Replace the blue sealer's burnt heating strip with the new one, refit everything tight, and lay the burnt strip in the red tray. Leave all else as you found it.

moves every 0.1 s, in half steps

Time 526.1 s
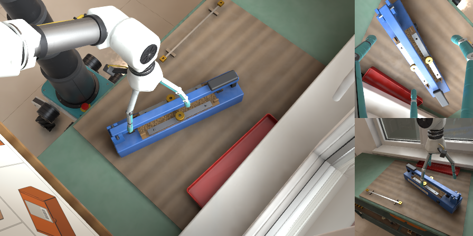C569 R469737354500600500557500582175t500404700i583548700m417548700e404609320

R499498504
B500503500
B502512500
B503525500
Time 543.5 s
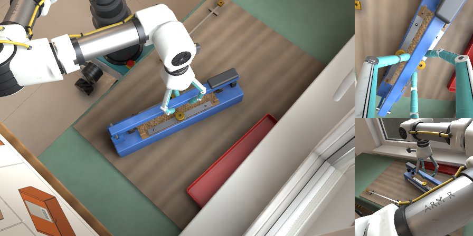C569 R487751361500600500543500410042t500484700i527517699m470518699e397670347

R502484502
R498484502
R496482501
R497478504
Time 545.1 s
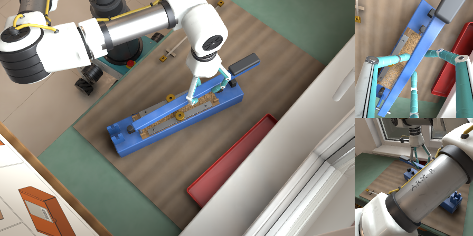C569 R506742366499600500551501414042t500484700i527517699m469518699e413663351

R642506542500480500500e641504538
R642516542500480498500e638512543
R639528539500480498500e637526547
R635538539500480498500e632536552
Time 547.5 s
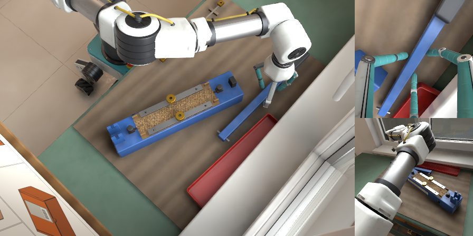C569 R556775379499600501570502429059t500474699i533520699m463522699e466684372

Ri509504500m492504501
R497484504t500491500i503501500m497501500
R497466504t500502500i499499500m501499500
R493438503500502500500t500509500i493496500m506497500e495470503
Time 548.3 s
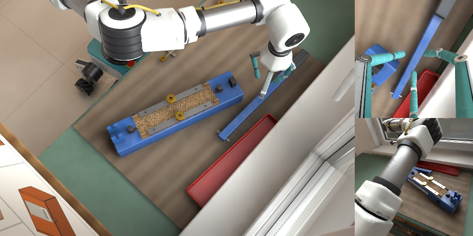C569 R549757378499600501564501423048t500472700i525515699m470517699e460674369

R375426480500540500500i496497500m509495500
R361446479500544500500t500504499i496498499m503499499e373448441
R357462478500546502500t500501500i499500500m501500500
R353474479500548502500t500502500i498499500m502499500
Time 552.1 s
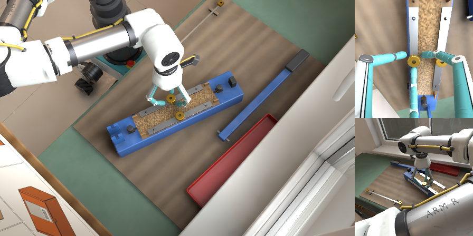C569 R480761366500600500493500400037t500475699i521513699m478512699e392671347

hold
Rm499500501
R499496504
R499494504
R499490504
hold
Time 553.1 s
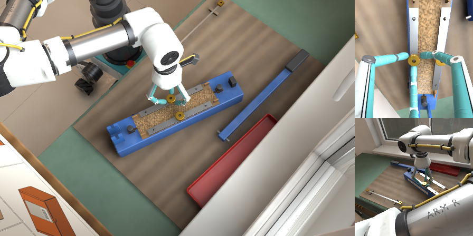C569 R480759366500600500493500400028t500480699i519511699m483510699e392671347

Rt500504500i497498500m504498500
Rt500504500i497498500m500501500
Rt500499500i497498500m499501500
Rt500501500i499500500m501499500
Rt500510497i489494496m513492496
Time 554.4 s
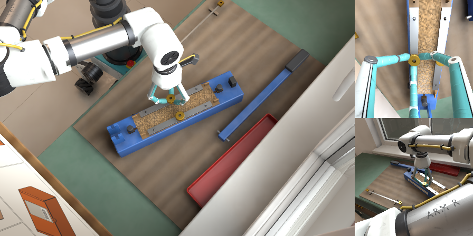C569 R480760366500600500494500400021t500484699i515509699m485508699e392671347

R500496500500406500500
R500496500500368500500e497516495
R500496500500358500500
R500496500500354500500t500517494i478486491m524490491
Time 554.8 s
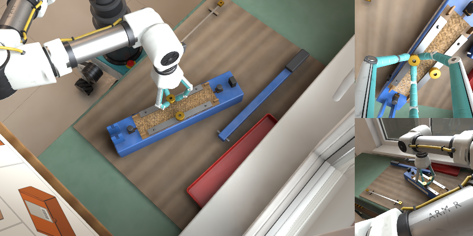C569 R480760366500600500560500420021t500484699i515509699m485508699e392673346

R500496500500354500500t500520493i475484489m527488489e498510498
R500496500500354500500t500522492i472482487m530487487
R502496502500354500500t500523491i470482486m530486486
R502496502500354500500e499516496
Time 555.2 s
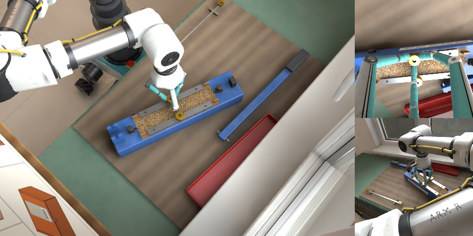C569 R480760366500600500600500492020t500484698i516508699m486508699e392675345

R502496502500354500500
R502496502500354500500e498508498
R502496502500354500500
R502496502500354500500
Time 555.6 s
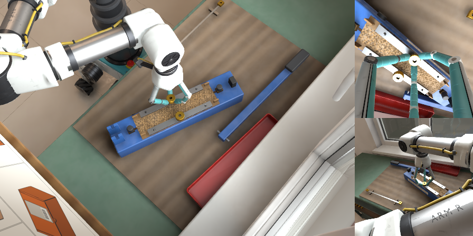C569 R481760366500600500573500569020t500485698i516509699m486509699e392676345

R502496502500354500500e496510497
R502496502500354500500
R501496504498352500500
R501496504498352500500t500514495i479487491m521489491e498510498
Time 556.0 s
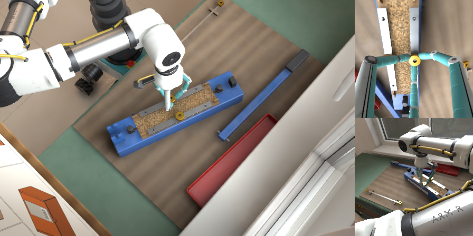C569 R481759366500600500497500600020t500485698i516509699m486509699e392678345

R499496504500354500500t500514496m521490492
R500496502500354500500t500517495i474485489m524488490e498504500
R500496502500354500500t501514496i477487491m521489492
R500496502500354500500t501516495i476486490m523489490
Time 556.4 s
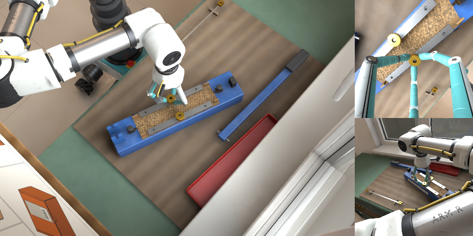C569 R481759366500600500424500564021t500485698i515510699m485509699e392679344

R499496504500354500500t501517494i474483488m527487488e495514497
R499496504500354500500t501520492i471481486m530485486
R499496504500360500500t500516494i477485490m524488490e492508498
R500496502500400500500t500505498i492495497m508496497
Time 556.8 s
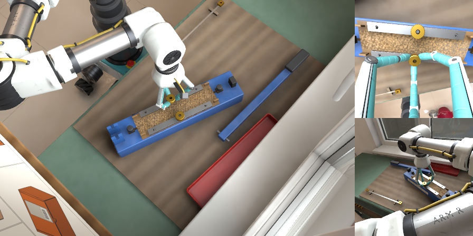C569 R481759366499600500401499488021t500485698i515510699m485509699e393681344

Rt500499500i500501500m499500500
R500496502500480498500t500499500i501501500m499501500
Rt500498500i502501500m499501500
Rt500498500i503500500m499501500
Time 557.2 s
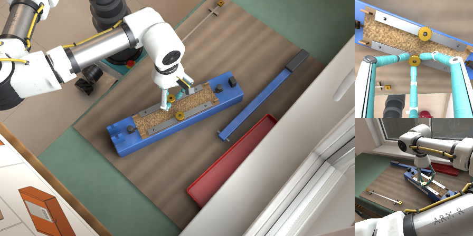C569 R481759366500600500404500473026t500482698i517512699m482510700e392681344

Rt500495500i504501500m497502500
Rt500495501m497503500
Rt500496501i502500500m498502500
Rt500498501
Rt500499500
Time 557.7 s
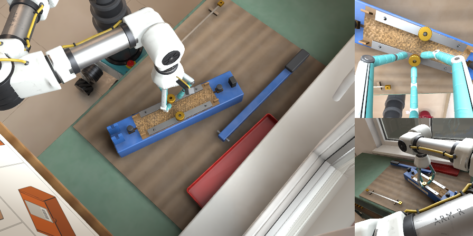C569 R481759366500600500404500473034t500477700i520512699m479512700e392681344

R500498502498528502500t500499500
R500498502498574502500e496494501
R500498502500618500500
R497498504500642500500
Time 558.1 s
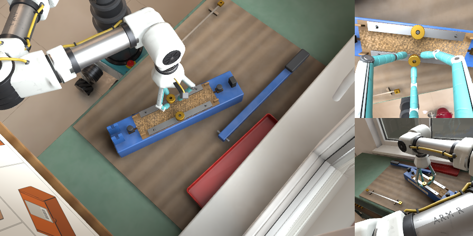C569 R481759366500600500400500506035t500476699i520512699m479512700e392680344

R497498504500652500500e496496501
R497498504498654500500
R499498504498654500500e493488503
R499498504500654500500
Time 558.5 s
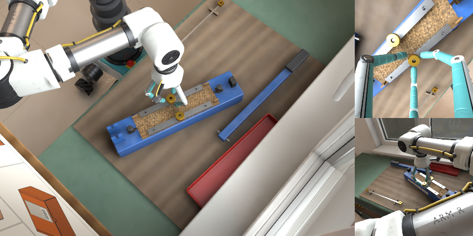C569 R480759366500600500440500580035t500476699i520512699m479512700e392679344

R500498502500654500500
R500496502500654500500e500494502
R499496504500654500500
R499496504500654500500e495488503
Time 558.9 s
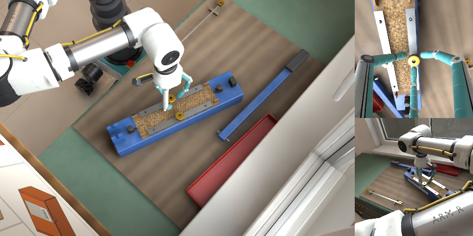C569 R480759366500600500524500597035t500476699i520512699m479512700e392678345

R500498502500654500500
R500498502500654500500
R499496504500654500500e502494502
R499496504500654500500
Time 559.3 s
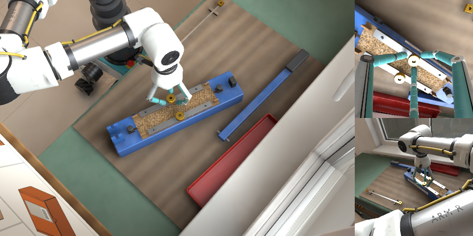C569 R480759366500600500591500543035t500476699i520512699m479512700e392676345

R499496504500654500500e497488504
R500498502500654500500
R500498502500654500500e499488504
R500498502500654500500
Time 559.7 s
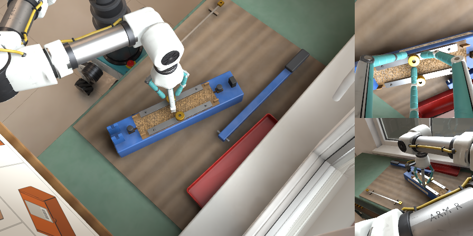C569 R480759366500600500590500457035t500476699i520512699m479512700e392674346

R500498502498654500500e499488504
R500498502498654500500
R500498502498654500500e499488504
R499496504500654500500
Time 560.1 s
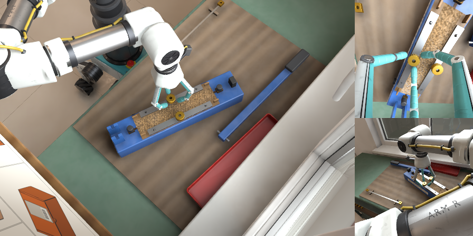C569 R480759366500600500524500403035t500476699i520512699m479512700e392672346

R499496504500654500500t500505500i496498500m505497500e499488504
R499496504500654500500
R500498502500628500500t500505500e497490504
R500498502500582500500t500505500i497498500m505497500
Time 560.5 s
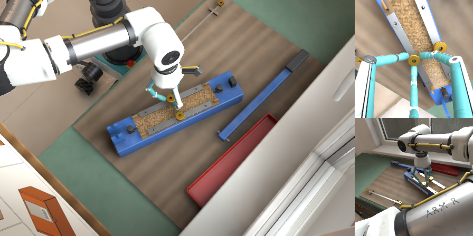C569 R480759366499600500442500419026t500481699i517510699m483510700e392670347

R500496502498510500500t500505500i496498500
R500498502498438500500t500500499i496498500m501499500
R500498502500384500500t500507497i492495497m509494496e493516494
R500498502500356500500t500514495i485489493m519490492
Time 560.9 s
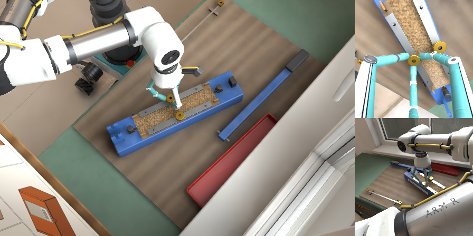C569 R480759366500600500455500411023t500482699i515510700m484508700e392670347

R499496504500348500500t500521493i478485490m527488489e497516495
R501496504500346500500
R502496502500346500500i479484490m526490489e495510497
R502496502500344500500t500518494
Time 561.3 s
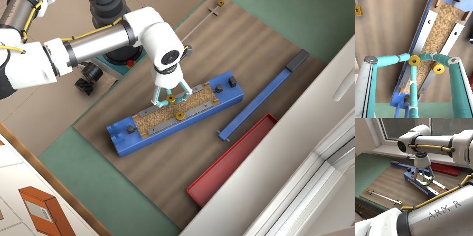C569 R480759366500600500540500408020t500484699i514510699m485507699e392673346

R502496502500344500500i479483490
R501496504500346500500e499516496
R501496504500346500500
R501496504500346500500i479483490m526491490e498510498
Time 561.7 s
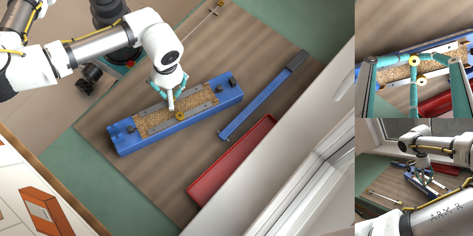C569 R480759366500600500596500473020t500484699i514510699m485507699e392675345

R501496504500344500500
R499496504500346502500e498510498
R499496506500346502500
R499496506500346502500e500508498
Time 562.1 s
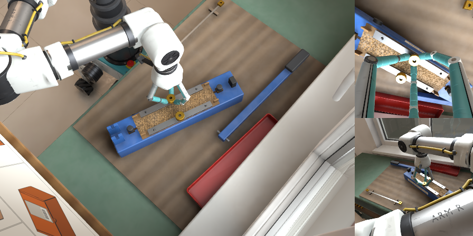C569 R481759366500600499581500558020t500484699i515509699m486508699e392676345

R499496506500344500500
R499496506502344500500
R497496505500344500500m526491490e495516497
R497496505500346502500
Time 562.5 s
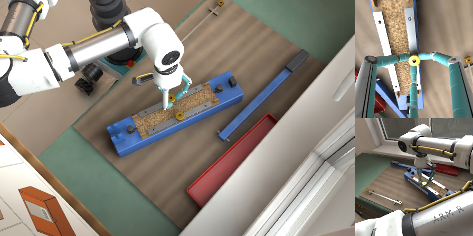C569 R481759366500600500506500600020t500484699i515509699m486508699e392678345

R497496505500346500500e496506499
R497496504500346500500
R497496504500346500500
R497496504500346500500e496514497
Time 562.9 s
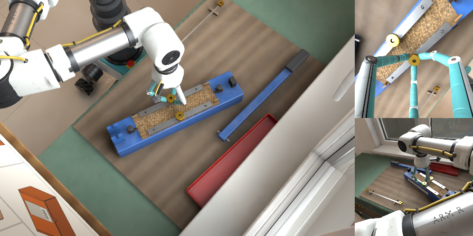C569 R481759366500600500426500568020t500484699i515509699m486508699e392680344

R498496502500344500500
R498496502500344500500e496506499
R498496502500372500500t500509497i488492495m513495495
R498496500498420500500t500499500i499500500m500499500
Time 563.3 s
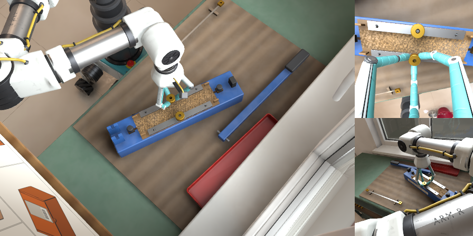C569 R481759367500600500401500488021t500484699i516509699m487508699e392681344

Ri501500500m499500500
Rt500499500i501500500m499501500
R500498502500498500500t500499500i502500500m500502500
Rt500498500i503501500m500502500
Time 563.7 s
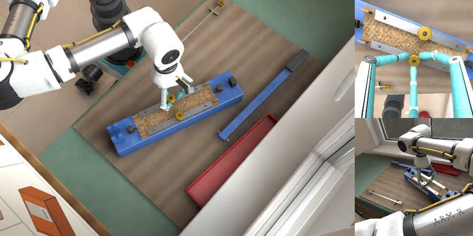C569 R481759366500600500404500472026t500481699i517510699m483509700e392681344

Rt500495500i504502500m496504499
Rt500495500i503502500m495504499
Rm496502500
R499496504500530500500
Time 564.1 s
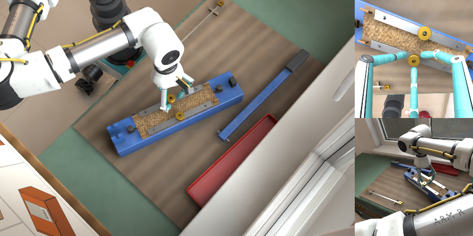C569 R480759366500600500404500473036t500476699i521512699m478513699e392681344

R499496504500578500500m500499500
R500496502500622500500m501499500e500494502
R500498502500646500500
R500496502498652500500
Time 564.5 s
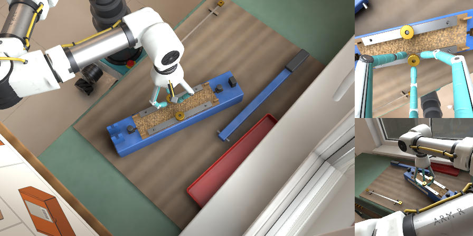C569 R480759366500600500407500538035t500476699i521512699m479512699e392680344

R499498504498654500500e500494502
R499498504500654500500
R501498504500654500500e502490502
R502496502500654500500
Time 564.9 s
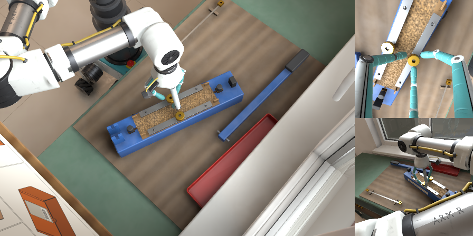C569 R480759366500600500471500596035t500476699i521512699m479512699e392679344

R500496502500654500500e499486504
R500498502500654500500
R500498502500654500500
R499496504500654500500e498496502
